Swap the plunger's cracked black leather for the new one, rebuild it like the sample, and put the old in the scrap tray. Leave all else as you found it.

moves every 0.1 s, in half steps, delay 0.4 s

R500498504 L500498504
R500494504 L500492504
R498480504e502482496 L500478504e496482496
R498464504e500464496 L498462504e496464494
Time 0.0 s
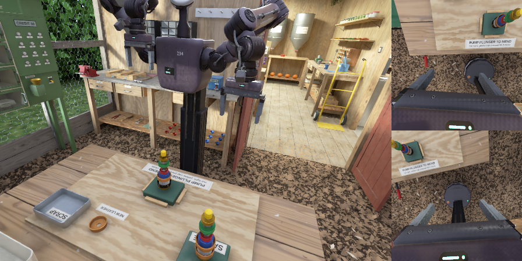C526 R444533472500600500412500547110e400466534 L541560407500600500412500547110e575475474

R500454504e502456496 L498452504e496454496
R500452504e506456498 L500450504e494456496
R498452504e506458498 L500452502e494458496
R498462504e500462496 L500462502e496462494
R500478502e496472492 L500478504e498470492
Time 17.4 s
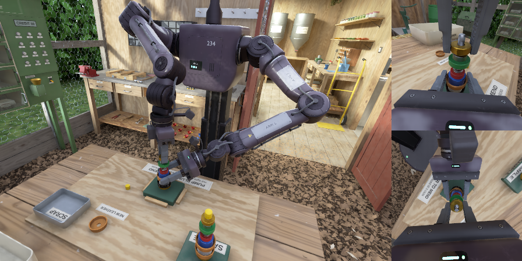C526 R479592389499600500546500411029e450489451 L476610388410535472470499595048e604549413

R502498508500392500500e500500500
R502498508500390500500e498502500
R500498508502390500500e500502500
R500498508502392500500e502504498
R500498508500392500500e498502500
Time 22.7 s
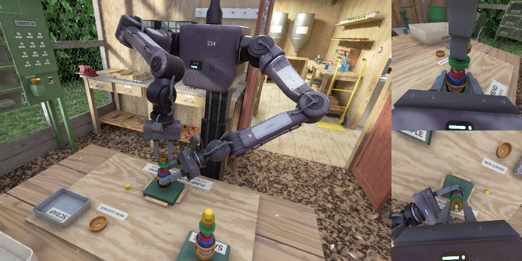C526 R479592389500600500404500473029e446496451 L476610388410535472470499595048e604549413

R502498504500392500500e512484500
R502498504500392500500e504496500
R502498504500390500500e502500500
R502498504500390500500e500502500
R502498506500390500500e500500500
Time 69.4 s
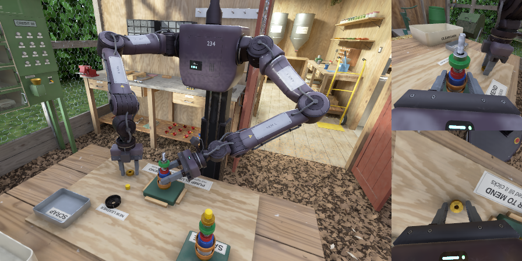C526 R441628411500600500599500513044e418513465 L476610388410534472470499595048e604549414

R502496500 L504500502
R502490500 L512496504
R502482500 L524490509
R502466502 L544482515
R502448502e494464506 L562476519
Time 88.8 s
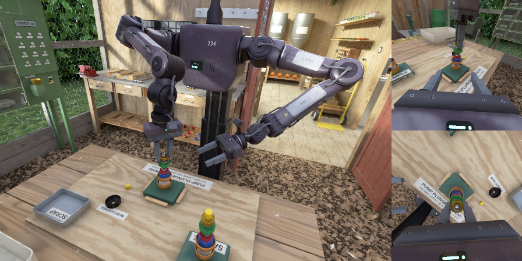C526 R479592389499600500408499460029e444499451 L512596399410533472470499595070e630523427

R500498504500414500500e510478500
R502498502500394500500
R502498502500390500500e514470502
R502500502500390498500
R500498502500392498500e518470502
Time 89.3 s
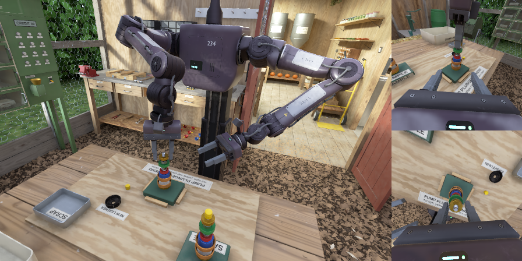C526 R479592390499600500402499479040e444499451 L512596399410533472470499595070e630523427

R498498502500392500500
R498498502498390500500e508484502
R500500504498390500500e500498500
R500500504500392500500e498504500
R500498502500392500500e498508498
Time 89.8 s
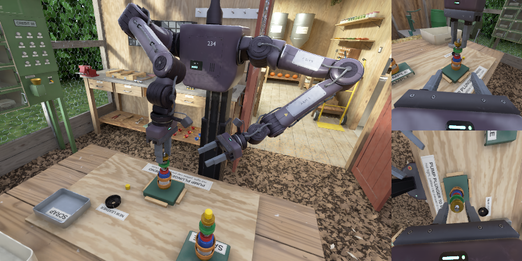C526 R479591389500600500469500405040e448490451 L512596399410533472470499595070e630523427

R500498502500390500500e500504498
R498500504500390500500e502498500
R500500504500392500500e502500500
R500498502500392500500e502500500
R500498502500390500500e502500500
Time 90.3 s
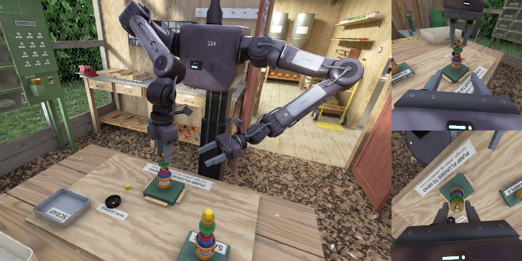C526 R479591389500600500567500426040e449489451 L512596399410533472470499595070e630523427

R500498502500390500500e500502500
R500500504500392498500e500500500
R500500504500392498500e500500500
R500498502500390500500e504502498
R498498502500390500500e502504498
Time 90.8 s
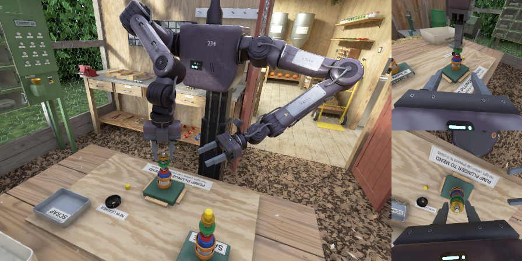C526 R479591389500600500595500531040e450489451 L512596399410533472470499595070e630523427

R500500504500390500500e498504500
R500500504500392500500e500502500
R500498502500392500500
R498498502500390500500
R500498504500396500480
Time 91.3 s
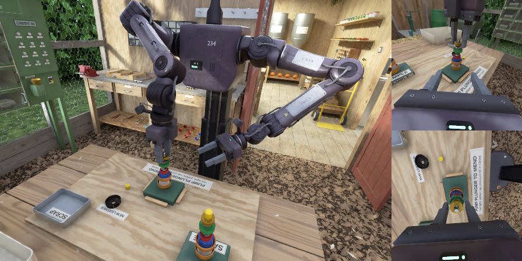C526 R479592389500600501520499598040e450489451 L512596399410533472470499595070e630523427

R500498502500432500500
R500498502500470500500
R498498502500490498500
hold
hold
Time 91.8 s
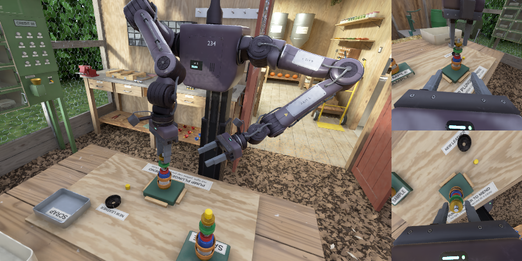C526 R479591390499600501437499578040e453484452 L512596399410533472470499595070e630523427

hold
hold
R498500504500546500500
R498500504500594500500
R498500504500608502500
R498500504500608502500
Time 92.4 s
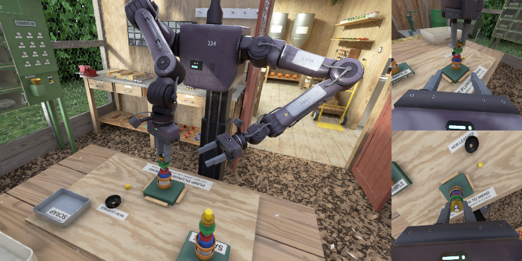C526 R479591389500600501431499573029e454483452 L512596399410533472470499595070e630523427

R498500504500610500500
R498500504500610500500
R498500504500608500500
R498500504500610500500
R498500506500610500500
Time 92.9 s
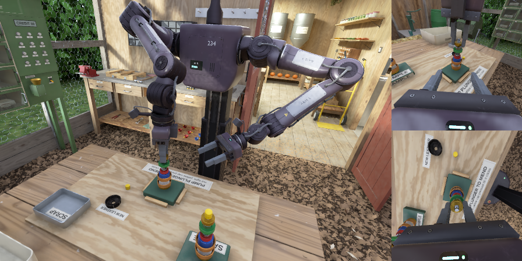C526 R480592389500600500522499598029e448491451 L512596399410533472470499595070e630523427

R498500506500608500500e490522500
R498500506500608500500e498514498
R498500506500610500500e502504498
R498500506500610500500e500500500
R498500506500608500500e502504498
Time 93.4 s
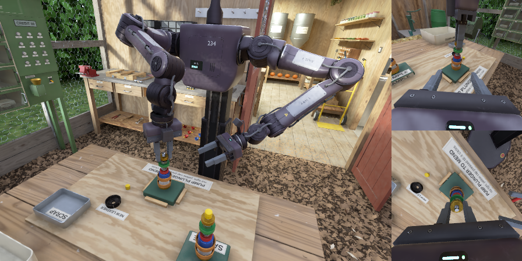C526 R479592389501600500592500540029e445498451 L512596399410533472470499595070e630523427

R498500506500608500500e502504498
R500500506500610500500e504502498
R500500506500610500500e504502498
R500500504500608500500e506498498
R500500504500608500500e506498498
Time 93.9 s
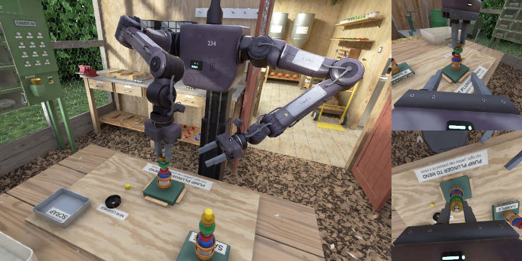C526 R479592389500600499581499441029e444499451 L512596399410533472470499595070e630523427

R500500504500610500500e504502498
R500500504500610500500e504502498
R500500504500608500500e502500500
R498500504500608500500e500504500
R498500504500610500500e504502498
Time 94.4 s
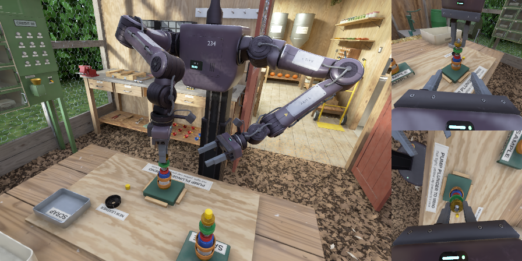C526 R479592389500600499489499401029e444499451 L512596399410533472470499595070e630523426

R498500504500610500500e502498500
R498500504500602500511e500502500
R498500504500568500500
hold
R498500504500466500500
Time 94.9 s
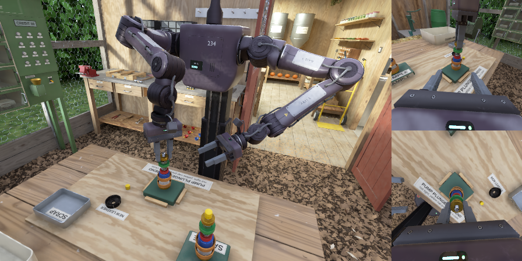C526 R479592389499600500408499460029e444499451 L512596399410533472470499595070e630523427

R498500504500414500500
R500498502500392498500
R500498502500390500500e514468502
R502498502498392500500
R502498502500392500500
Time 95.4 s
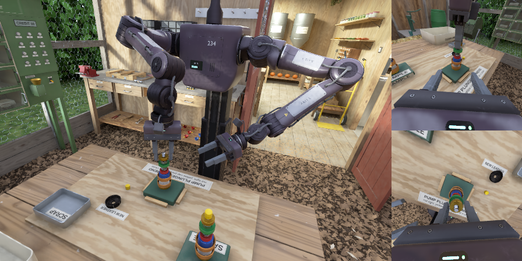C526 R479592390499600500402499479040e445499450 L512596399410533472470499595070e630523427

R500498504500392500500
R498498504500390500500
R498498502500390500500e504492502
R500500502500392500500e498504500
R500500502500392498500e500500500
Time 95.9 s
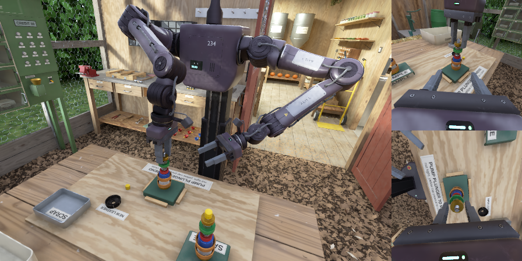C526 R479592389499600500469500405040e448492451 L512596400410533472470499595070e630523427

R498498502500390500500e502498500
R500498504498390500500e500500500
R502500504500392500500e500502500
R498498502500392500500e500506498
R500498502500390500500e500502500
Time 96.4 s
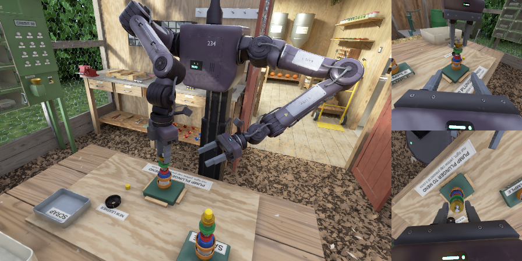C526 R479592389500600500567500426040e449489451 L512596399410533472470499595070e630523427

R498500502500390500500e500502500
R498500504500392500500e502500500
R500498504500392498500e502498500
R500498502500390500500e504500498
R500498502500390500500e502504498
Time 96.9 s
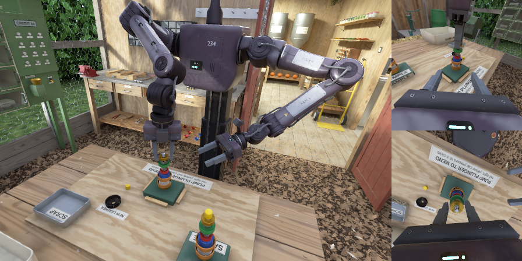C526 R479592389500600500598500522040e449489451 L512596399410533472470499595070e630523427

R500500504500392500500e500506498
R500500504500392500500e500502500
R500498504500390500500
R500498502500390500500e516482502
R500498502500398500480
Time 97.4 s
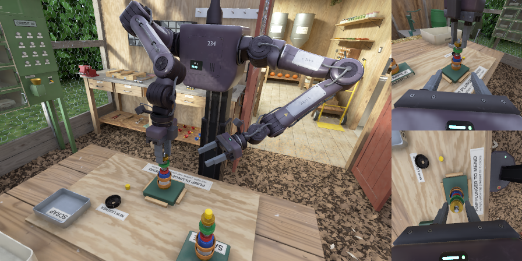C526 R479592389500600501530499595040e450489451 L512596399410533472470499595070e630523427

R498498502500432500500
R498498502500468500500
R500500504
R498500506500498500500
hold
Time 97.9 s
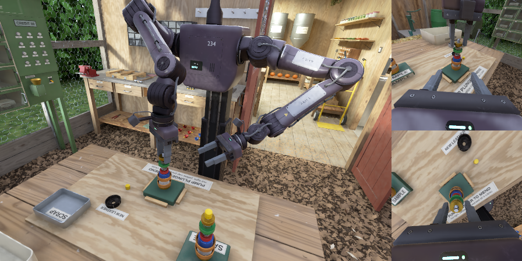C526 R479592389499600500438499578040e452486452 L512596399410533472470499595070e631523427

hold
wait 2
R498500504500548500500
R500500504500594500500
R500500504500610500500
R500500504500610500500
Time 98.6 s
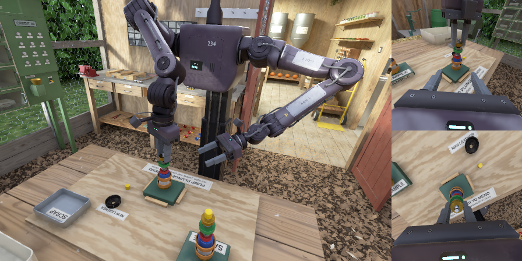C526 R479592389499600500431499572029e453484452 L512596399410533472470499595070e631523427

R500500504500610500500
R498500504500610500500
R498500504500610500500
R500500504500610500500
R500500504500608500500
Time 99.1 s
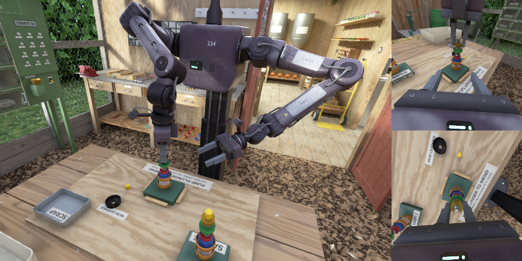C526 R479592389500600500501500600029e449490451 L512596399410533472470499595070e631523427

R498500504500608500500e492516500
R498500504500610500500e496508500
R498500504500610500500e498504500
R498500504500608500500e502496500
R498500504500608500500
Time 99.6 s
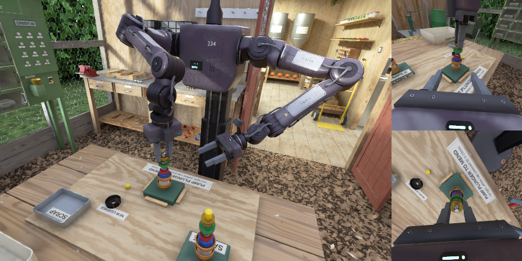C526 R479592389500600501587500549029e445499451 L512596399410533472470499595070e631523427

R498500504500610500500e498506500
R498500504500610500500e502496500
R498500504500610500500e502496500
R498500504500608500500e504500498
R498500504500608500500e504500498
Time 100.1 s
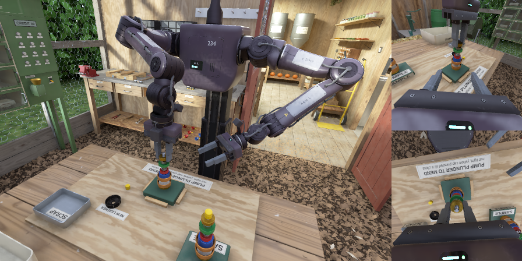C526 R479592389501600500586500449029e444500451 L512596399410533472470499595070e630523427

R498500504500610500500e504500498
R498500504500610500500e504502498
R498500504500608500500e504502498
R498500504500608500500e504502498
R498500504500610500500e504502498
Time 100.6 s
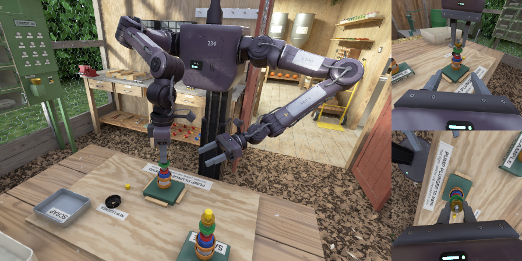C526 R479592389500600499499499400029e444499451 L512596399410533472470499595070e630523427

R498500504502610500500e504504498
R498500504502604500500e504504498
R498500504500572500500e506496498
R498500504500536500500
hold
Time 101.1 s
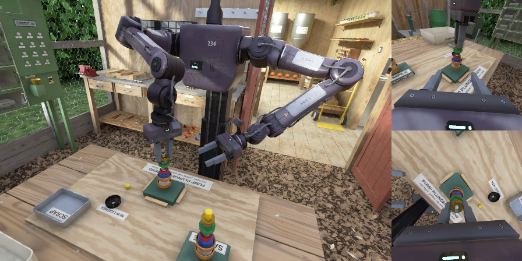C526 R479592389500600499413499450029e444499451 L512596399410533472470499595070e630523427

hold
R498500504500504500513
hold
hold
hold
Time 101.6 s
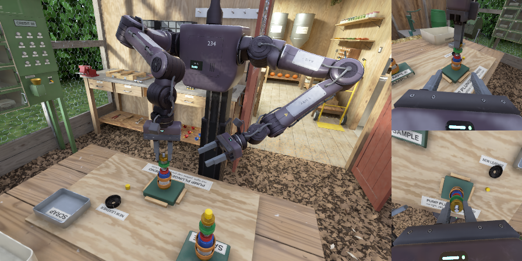C526 R479592389500600500400500501029e445499450 L512596399410533472470499595070e630523427

hold
hold
hold
R500490502
R500480502
R500466502
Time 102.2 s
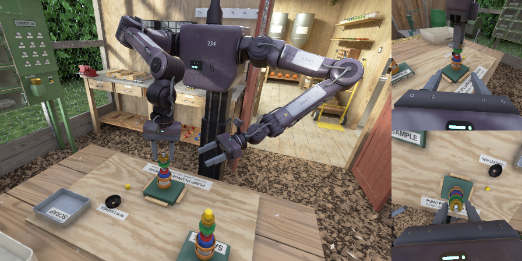C526 R479592390500600500400500502042e444499451 L512596399410533472470499595070e630523427

R494454504500500500490e502466506
R468456505e488462514
R440470509500498500500
R418492510500496500500
R404512510500496500500
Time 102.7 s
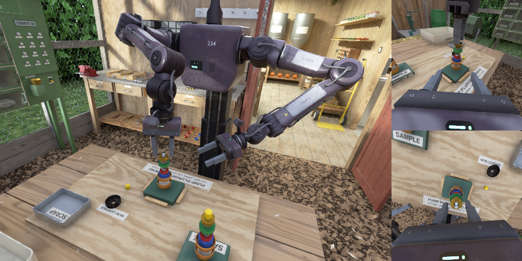C526 R479587389500600500400500502042e444497451 L512596399410533472470499595070e630523427

R404530508500496500500
R414544508500496500500
R434564508500496500500e478530505
R454580507e488536500
R476586503
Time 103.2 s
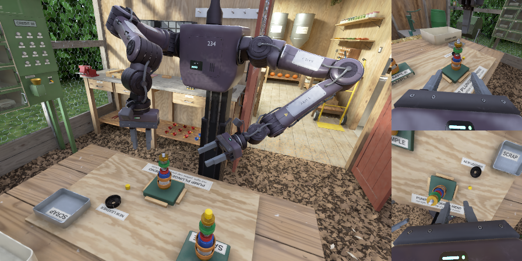C526 R459584391500600500400500500032e435492456 L512596399410533472470499595070e630523427

R490584502
R498572502
R502556502
R502536502
R500518502
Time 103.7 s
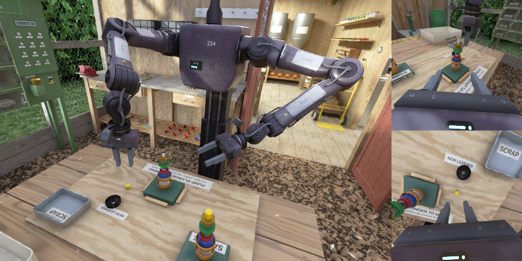C526 R445604392500600501400500498032e429501458 L512596400410533472470499595070e631523427

R500506502
R500502504
hold
R502500502
hold
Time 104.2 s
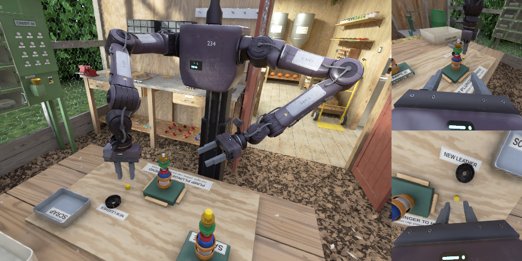C526 R445616392500600500400500498032e431510456 L512596400410533472470499595070e631523427

hold
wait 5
R502510504
R500524504
R500536502498498500500
R500540500
